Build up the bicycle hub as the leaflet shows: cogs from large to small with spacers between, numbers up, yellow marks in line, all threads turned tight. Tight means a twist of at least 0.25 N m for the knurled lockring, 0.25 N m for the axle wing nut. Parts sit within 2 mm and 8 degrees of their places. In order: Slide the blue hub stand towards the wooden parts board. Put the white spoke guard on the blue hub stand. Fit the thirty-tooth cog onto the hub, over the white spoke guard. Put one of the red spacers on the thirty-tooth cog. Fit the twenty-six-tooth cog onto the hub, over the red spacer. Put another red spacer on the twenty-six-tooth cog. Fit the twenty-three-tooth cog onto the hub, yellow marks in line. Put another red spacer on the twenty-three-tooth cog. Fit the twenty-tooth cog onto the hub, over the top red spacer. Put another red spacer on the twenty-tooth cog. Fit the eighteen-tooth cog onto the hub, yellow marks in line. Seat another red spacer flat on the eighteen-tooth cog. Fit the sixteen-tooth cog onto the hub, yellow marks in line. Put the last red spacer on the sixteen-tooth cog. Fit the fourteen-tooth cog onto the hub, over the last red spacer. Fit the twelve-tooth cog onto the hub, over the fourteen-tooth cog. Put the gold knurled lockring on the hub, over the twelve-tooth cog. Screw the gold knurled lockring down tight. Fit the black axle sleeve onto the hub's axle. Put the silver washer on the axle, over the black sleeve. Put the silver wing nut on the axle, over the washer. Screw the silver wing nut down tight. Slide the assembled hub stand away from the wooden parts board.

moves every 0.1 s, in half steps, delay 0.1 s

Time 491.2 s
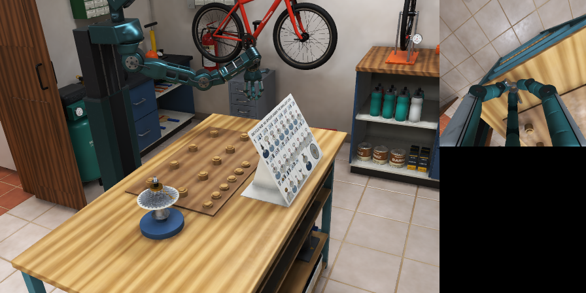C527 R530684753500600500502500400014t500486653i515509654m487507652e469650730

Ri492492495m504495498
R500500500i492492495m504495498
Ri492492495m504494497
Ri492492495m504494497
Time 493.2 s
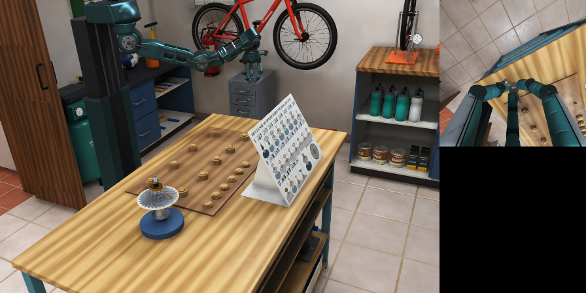C527 R530661754499600500505500400014t500486653i515509653m487507652e470627731

Ri492491496m504495498
R499498498i492491495m504495497
Ri492491495m504495498 B500500499
Ri492491495m504495498 B500500494
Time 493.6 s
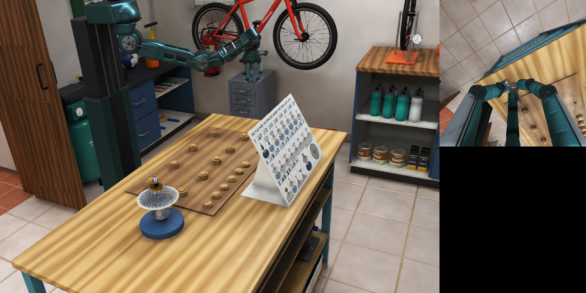C527 R530661754499600500505500400014t500486653i515509654m487507652e470627731

Ri492491495m504495498 B499500487
Ri492491495m504495497 B499500479
R499498498i492491495m504495497 B499500473
Ri492491495m504495497 B498500468
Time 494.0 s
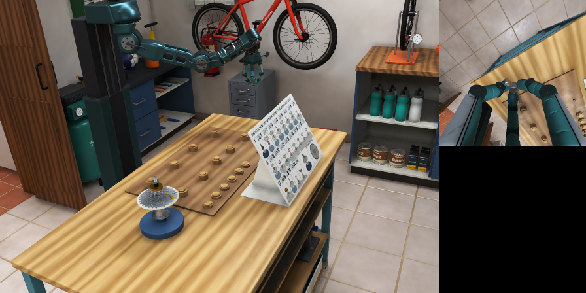C527 R530661749499600500501500400014t500486653i515509654m487508653e469627727

Ri492491495m504495498 B498500462
R499500498i492491495m504495498 B498500456
Ri492491495m504495498 B498500451
Ri492491495m504495497 B497500446
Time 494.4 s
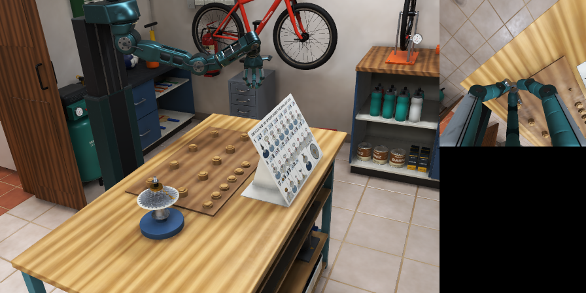C527 R530661728499600500488500401014t500486653i515509654m487508653e467627717

Ri492491495m504495497 B497500441
Ri492491495m504495497 B497500436
Ri492491495m504495498 B496500433
R499498498i492491495m504495498 B496500429
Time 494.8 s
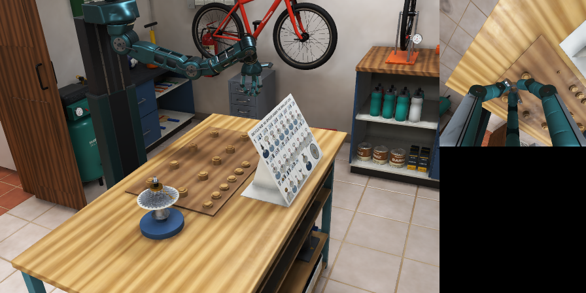C527 R526661699499600500470500405014t500486653i515509654m487507652e462627701

Ri492491495m504495498 B496500425
Ri492491495m504495497 B496500423
Ri493491495m504495497 B496500420
Ri493491495m504495497 B496500418
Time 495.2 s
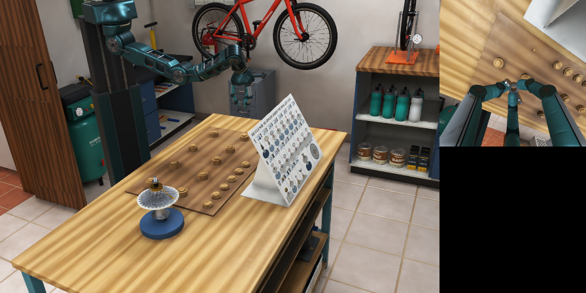C527 R513661666499600500449500414014t500486653i515509654m487507652e452627682

R500500500i493491495m504495497 B496500415
Ri493491495m504495497 B496500414
Ri493491496m504495498 B495500413
Ri493491496m504495498 B495500414
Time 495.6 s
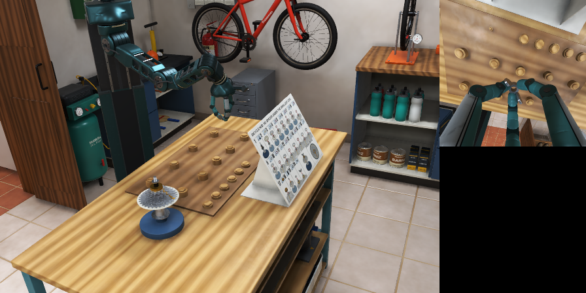C527 R490661633500600501429500429014t500486653i515509653m487507652e435627665

Ri493491496m504495498 B495500414
Ri492491495m504495497 B496500415
Ri492491495m504495497 B496500416
Ri492491495m504495497 B496500418
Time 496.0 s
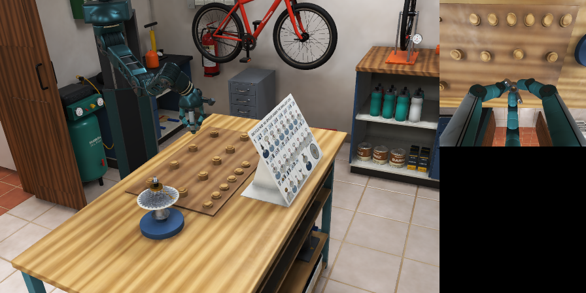C527 R460661608500600501414500450014t500486653i515509653m487507652e414627652

Ri492491496m504495498 B496500419
Ri492491496m504495498 B496500422
Ri492491495m504495498 B496500426
R500500502498500500500i492491495m504495498 B496500430
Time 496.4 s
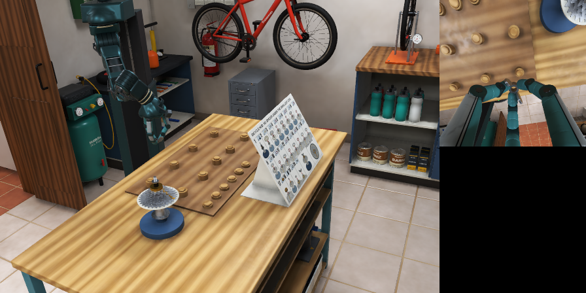C527 R426661591500600501404500471014t500486653i515509654m487508652e392627645

Ri492491495m504495498 B496500433
Ri493491495m504495497 B496500437
Ri493491495m504495497 B497500442
R502498500i493491495m504495497 B497500448
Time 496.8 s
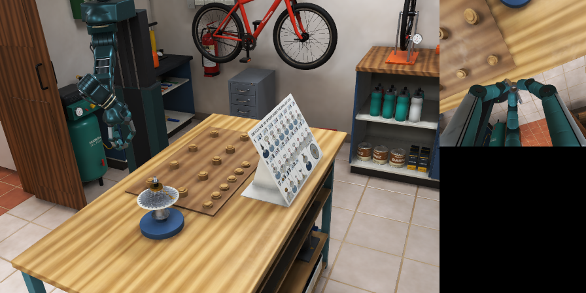C527 R396661584500600500400500491014t500486653i515509653m487508653e373628643

Ri492491495m504495497 B498500453
Ri492491495m504495497 B498500458
Ri493491496m504495498 B498500464
Ri493491496m504495498 B498500470
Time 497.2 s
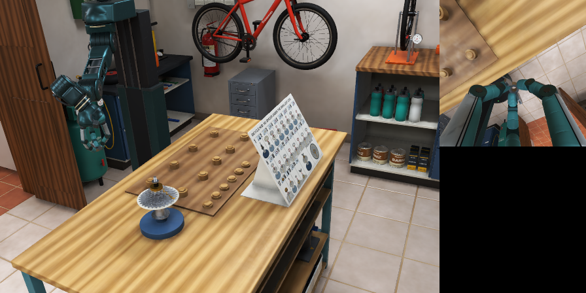C527 R375661582500600500400500505014t500486653i515509653m487508652e359628644

Ri493491496m504495498 B498500476
R503500501i492491495m504495497 B499500482
R504500500i492491495m504495497 B499500488
Ri492491495m504495497
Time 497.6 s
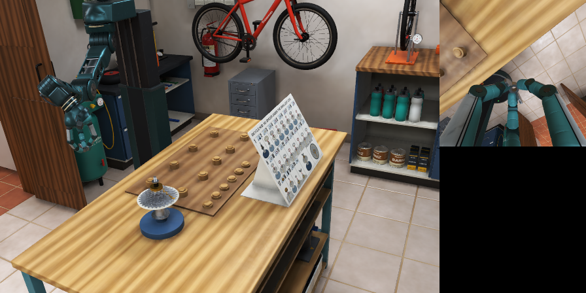C527 R365661583500600500401500511014t500486653i515509653m487507652e352628646

Ri492491495m504495498
Ri492491495m504495498
Ri492491495m504495498
Ri492491495m504495497
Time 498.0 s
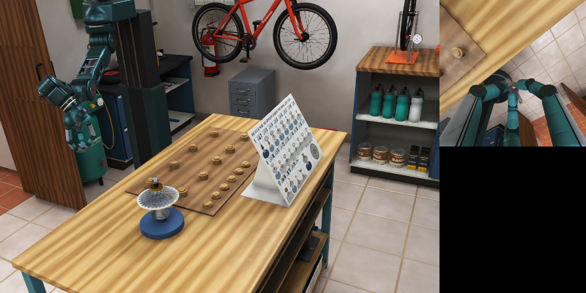C527 R364661583500600500401500512014t500486653i515509653m487508653e351628646

Ri492491495m504495497
Ri492491495m504495497
Ri492491495m504495497
Ri492491496m504495498
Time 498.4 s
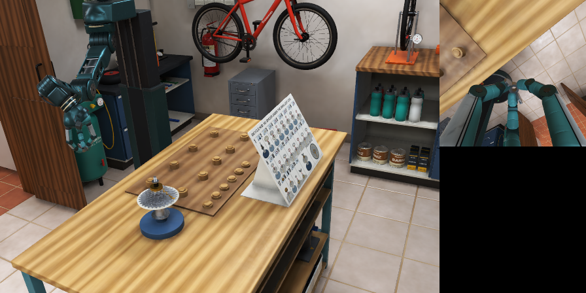C527 R364661583500600500401500512014t500486653i515509653m487508652e351628646

Ri492491496m504495498
Ri492491495m504495498
R500494500i492491495m504495498
R500490500i492491495m504495498
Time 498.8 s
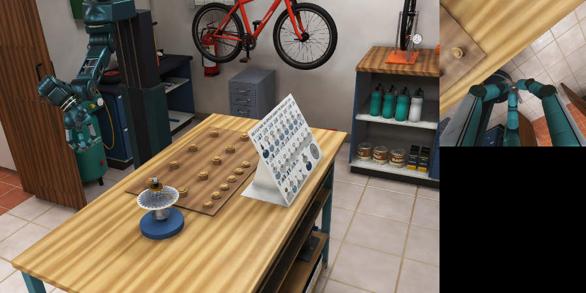C527 R364661583500600500401500512014t500486653i515509654m487508652e351628646

R500486500i493491495m504495497
R500488500i493491495m504495497
R500492500i493491495m504495497
Ri493491495m504495497
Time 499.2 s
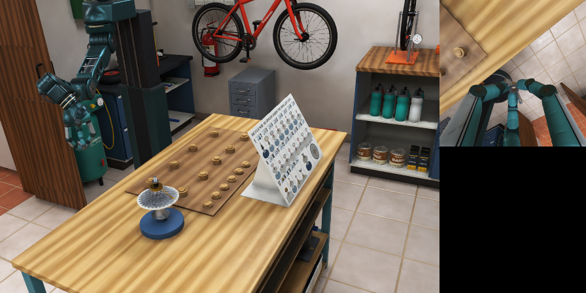C527 R364659583500600500401500512014t500486653i515509653m487508652e351626646

Ri493491495m504495497
Ri493491496m504495498
Ri493491496m504495498
Ri493491496m504495498 B503500500
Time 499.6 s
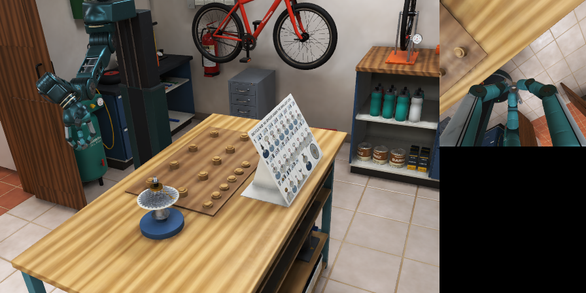C527 R364659583500600500401500512014t500486653i515509653m487508652e351626646

Ri492491495m504495497 B508500502
Ri492491495m504495497 B515500503
R497502497i492491495m504495497 B522500505
Ri492491496m504495498 B529500507
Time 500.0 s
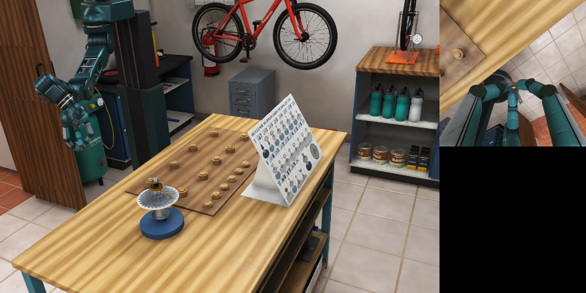C527 R363658580500600500401500511014t500486653i515509653m487508652e350626643

Ri492491496m504495498 B536500509
Ri492491496m504495498 B542500509
R499500498i492491495m504495498 B547501510
Ri492491495m504495498 B552501511
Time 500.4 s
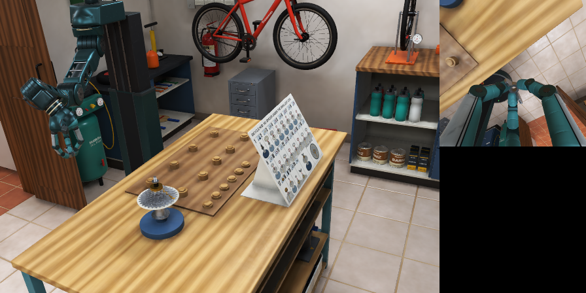C527 R358658568500600500400500510014t500486653i515509654m487508652e344626630

Ri492491495m504495498 B557501510
Ri492491495m504495497 B561501510
Ri492491495m504495497 B565501512
Ri492491495m504495497 B568501512
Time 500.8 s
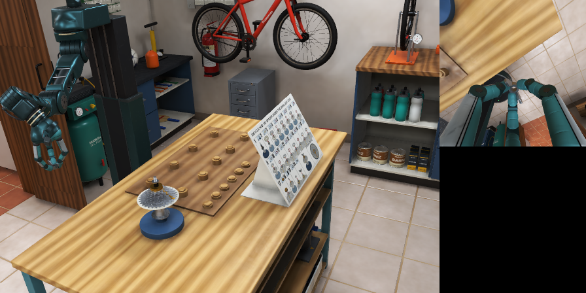C527 R350658544500600500400500506014t500486653i515509654m487508653e334626609

Ri492491495m504495498 B570501512
Ri492491495m504495498 B571501512
Ri492491495m504495498 B573501513
Ri493491495m504495497 B573501513
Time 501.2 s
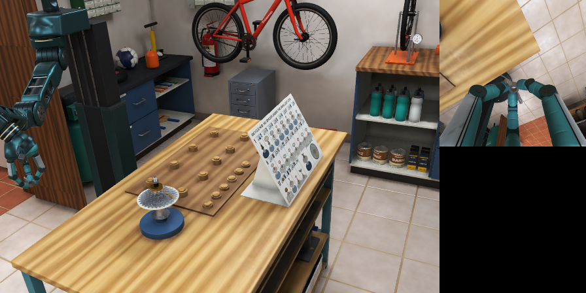C527 R341658518500600500400500502014t500486653i515509654m487508653e324626582

Ri493491495m504495497 B573501513
Ri493491495m504495497 B571501513
Ri492491495m504495497 B569501513
Ri492491495m504495497 B567501512
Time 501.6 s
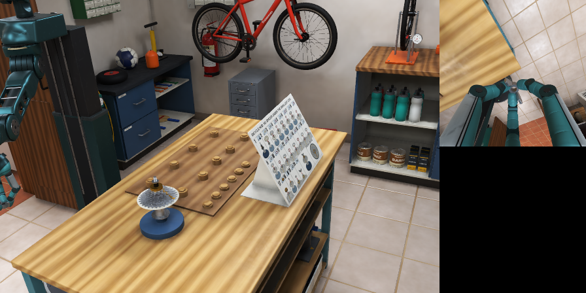C527 R334659490500600500400500498014t500486653i515509653m487508652e313626554

Ri493491495m504495497 B564501511
Ri493491496m504495498 B561501511
Ri493491496m504495498 B557501510
Ri492491496m504495498 B552500509
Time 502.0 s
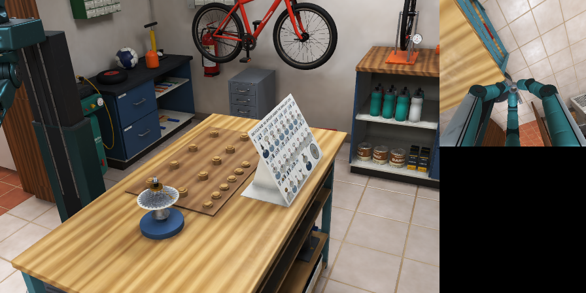C527 R328659466500600500400500494014t500486653i515509653m487508652e305626528

Ri492491495m504495497 B546500507
Ri492491495m504495498 B540500508
Ri492491495m504495498 B534500508
Ri492491495m504495498 B527500506
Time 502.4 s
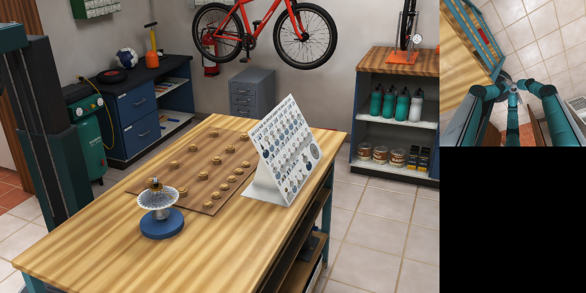C527 R324659448500600500400500492014t500486653i515509654m487508652e300626510

Ri493491495m504495497 B521500504
Ri493491495m504495497 B514500502
Ri493491495m504495497 B507500501
Ri492491495m504495497 B502500501
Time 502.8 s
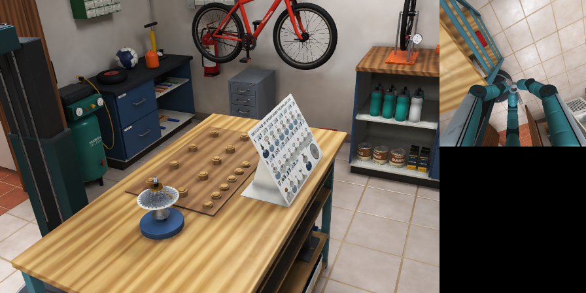C527 R323659441500600500400500491014t500486653i515509653m487508652e297626501

Ri492491495m504495497 B500500503
Ri493491496m504495498
Ri493491496m504495498
Ri493491496m504495498 B500500502
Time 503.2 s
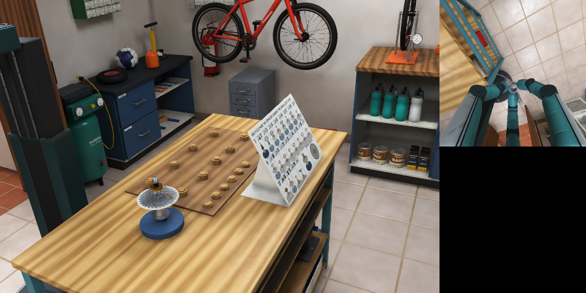C527 R324658442500600500400500490014t500486653i515509653m487508652e298626500

Ri492491495m504495497 B500500504
Ri492491495m504495497 B500500505
Ri492491495m504495497 B500500507
Ri492491495m504495497 B500500508
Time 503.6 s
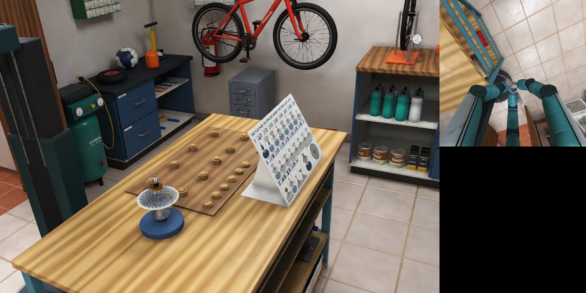C527 R326659442500600500401500489014t500486653i515509653m487508652e299626500

Ri492491495m504495498 B500500510
Ri492491495m504495498 B500500511
Ri492491495m504495498 B500500513
Ri492491495m504495497 B500500514
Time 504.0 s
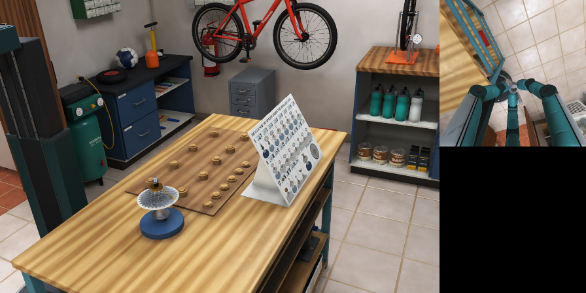C527 R330659443500600500401500486014t500486653i515509653m487508652e302626500

Ri492491495m504495497 B500500515
Ri492491495m504495497 B500500515
Ri492491496m504495498 B500500516
Ri492491496m504495498 B500500517
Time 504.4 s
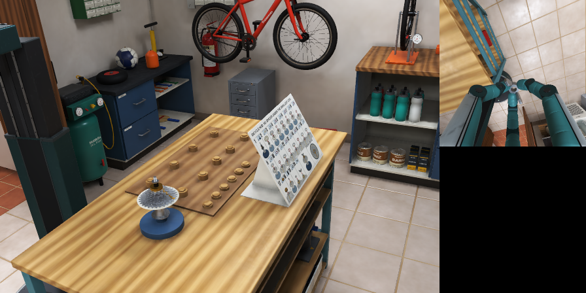C527 R337658445500600500402500482014t500486653i515509653m487508652e306626501

Ri492491495m504495498 B500500518
Ri492491495m504495498 B500500518
Ri492491495m504495498 B500500517
Ri493491495m504495497 B500500517
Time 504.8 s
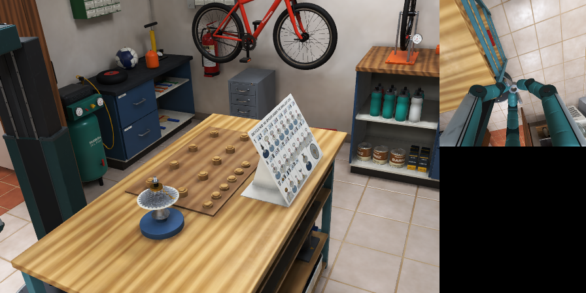C527 R346658447500600500403500476014t500486653i515509654m487508653e311626502

Ri493491495m504495497 B500500517
Ri493491495m504495497 B500500517
Ri492491495m504495497 B500500517
Ri492491495m504495497 B500500516
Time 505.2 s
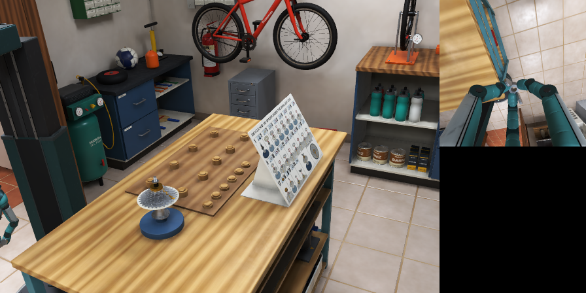C527 R353659450500600500404500471014t500486653i515509653m487508652e316626503

Ri493491496m504495498 B500500515
Ri493491496m504495498 B500500513
Ri493491496m504495498 B500500512
Ri492491495m504495497 B500500511
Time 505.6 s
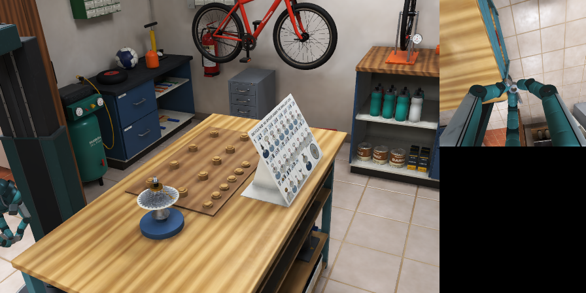C527 R360659453500600500405500467014t500486653i515509653m487508652e320626504

Ri492491495m504495498 B500500510
Ri492491495m504495498 B500500508
Ri492491495m504495498 B500500507
Ri492491495m504495497 B500500505
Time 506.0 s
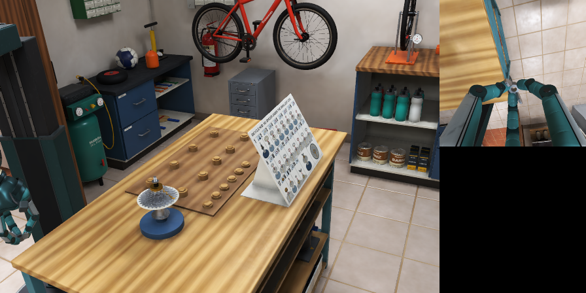C527 R364659455500600500406500465014t500486653i515509653m487508653e323626505

Ri492491495m504495497 B500500503
Ri492491495m504495497
Ri492491495m504495497 B500500501
Ri492491495m504495497
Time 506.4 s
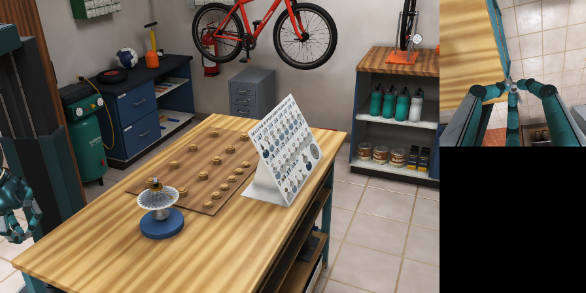C527 R365659455500600500407500464014t500486653i515509653m487508652e324626505

Ri492491495m504495497 B500500501
Ri492491495m504495498 B500500502
Ri492491495m504495498 B500500503
Ri492491495m504495498 B500500503
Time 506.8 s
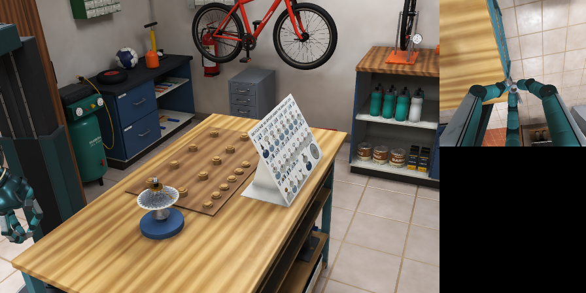C527 R366659456500600500407500463014t500486653i515509653m487508652e324626505

Ri492491495m504495497 B500500504
Ri493491495m504495497 B500500504
Ri493491495m504495497 B500500505
Ri493491496m504495498 B500500505
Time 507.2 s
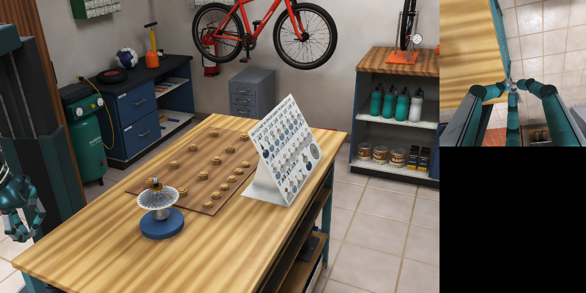C527 R367659457500600500407500462014t500486653i515509653m487508652e325626505

Ri493491496m504495498 B500500506
Ri493491496m504495498 B500500506
Ri492491495m504495497 B500500507
Ri492491495m504495497 B500500507
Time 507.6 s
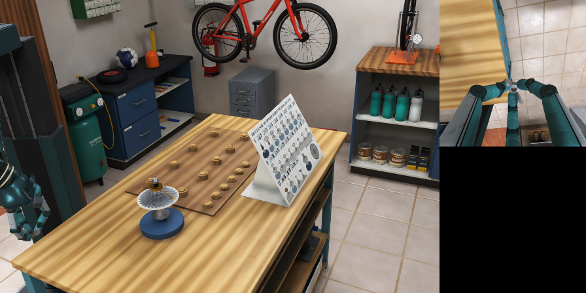C527 R370659458500600500408500461014t500486653i515509653m487508652e327626506

Ri492491495m504495497 B500500507
Ri492491495m504495498 B500500508
Ri492491495m504495498 B500500508
Ri492491496m504495498 B500500508
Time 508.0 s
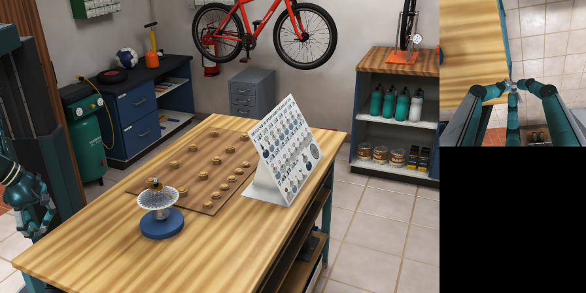C527 R373658460500600500409500459014t500486653i515509653m487508652e329626507

Ri492491495m504495497 B500500509
Ri492491495m504495497 B500500509
Ri492491495m504495497 B500500509
Ri492491496m504495498 B500500509
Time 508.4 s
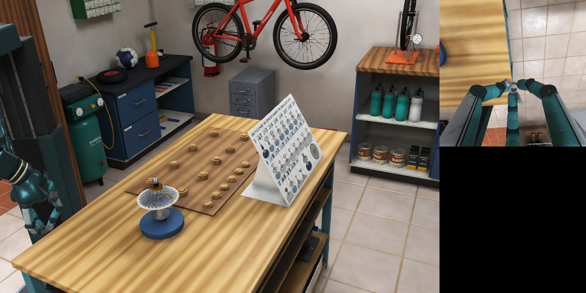C527 R376659462500600500410500456014t500486653i515509653m487508652e331626508

Ri493491495m504495498 B500500509
Ri492491495m504495498 B500500509
Ri492491495m504495498 B500500509
Ri493491495m504495497 B500500509
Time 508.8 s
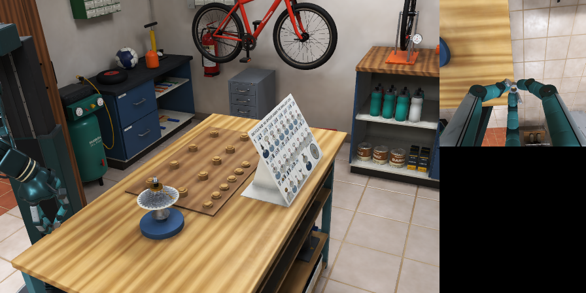C527 R380659464500600500411500454014t500486653i515509653m487508652e334626509

Ri493491495m504495497 B500500509
Ri493491495m504495497 B500500509
Ri493491496m504495498 B500500508
Ri493491496m504495498 B500500508
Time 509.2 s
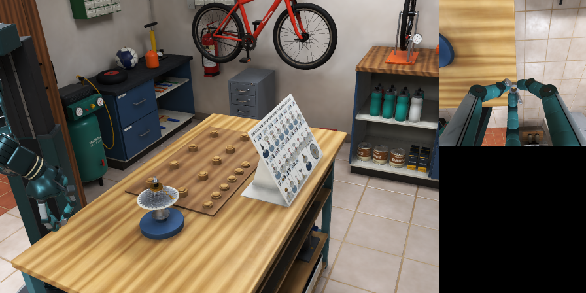C527 R384659466500600500413500452014t500486653i515509653m487508652e336626510

Ri493491496m504495498 B500500508
Ri492491495m504495497 B500500508
Ri492491495m504495497 B500500507
Ri492491495m504495497 B500500507
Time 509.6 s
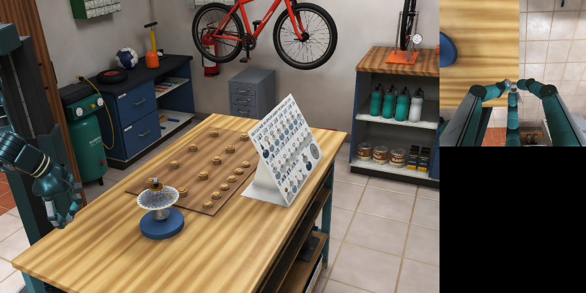C527 R387659469500600500414500449014t500486653i515509653m487508652e338626511

Ri492491496m504495498 B500500507
Ri492491496m504495498 B500500506
Ri492491496m504495498 B500500505
Ri492491495m504495498 B500500505
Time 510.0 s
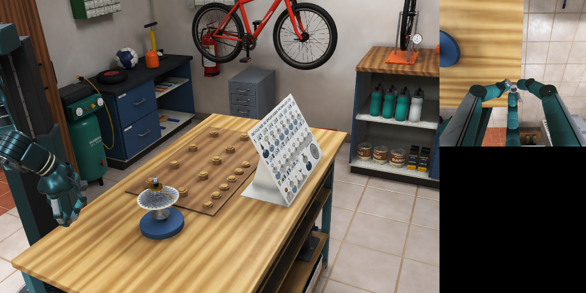C527 R389659470500600500415500448014t500486653i515509654m487508652e340626512

Ri492491495m504495498 B500500505
Ri492491495m504495498 B500500504
Ri493491495m504495497 B500500504
Ri493491495m504495497
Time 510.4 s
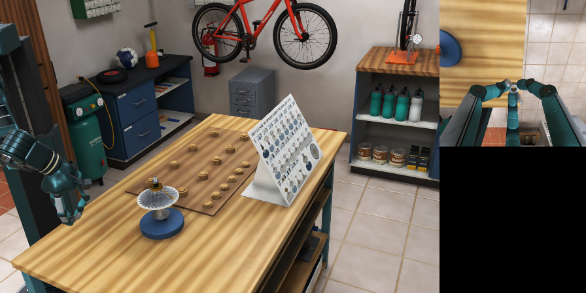C527 R391659472500600500415500447014t500486653i515509654m487508653e341626512

Ri493491495m504495497 B500500502
Ri493491495m504495497 B500500502
Ri493491495m504495497
Ri493491495m504495497
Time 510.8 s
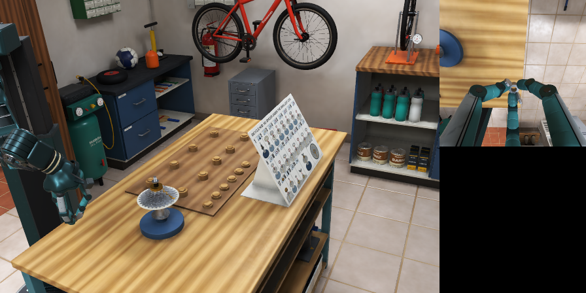C527 R392659472500600500416500446014t500486653i515509653m487508652e342626513

Ri493491496m504495498
Ri493491496m504495498 B500500501
Ri493491496m504495498 B500500503
Ri492491495m504495497 B500500505
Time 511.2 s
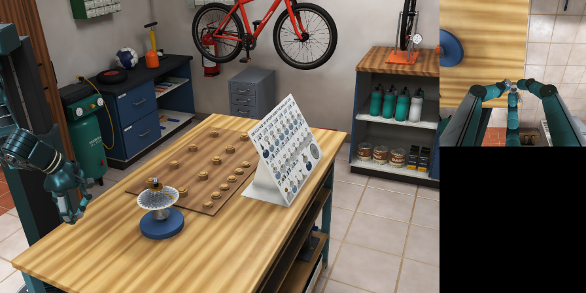C527 R392659473500600500416500446014t500487653i515509653m487508652e342626513

Ri492491495m504495497 B500500506
Ri492491495m504495497 B500500508
Ri492491496m504495498 B500500509
Ri492491496m504495498 B500500510
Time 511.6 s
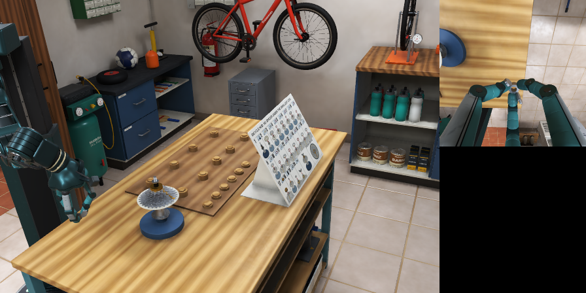C527 R395659475500600500417500444014t500486653i515509653m487508652e344626514

Ri492491496m504495498 B500500511
Ri492491495m504495498 B500500513
Ri492491495m504495498 B500500514
Ri492491495m504495498 B500500514
